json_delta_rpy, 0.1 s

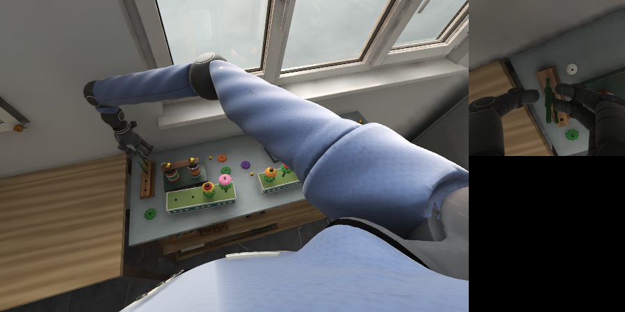R 784 290 865, 0 1 -100, -43 -90 -1, 24, tips 0 -24 159, 15 23 160, -15 22 160. Base. Head -15 55. Camera 128 -18 1652, 55 -15 -82, -26 -97 0

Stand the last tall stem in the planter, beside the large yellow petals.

{"arm": {"position": {"x": 0.6, "y": -1.4, "z": -0.1}}, "base": {"forward": 0.8, "left": 1.8, "turn_left": 0.0}}
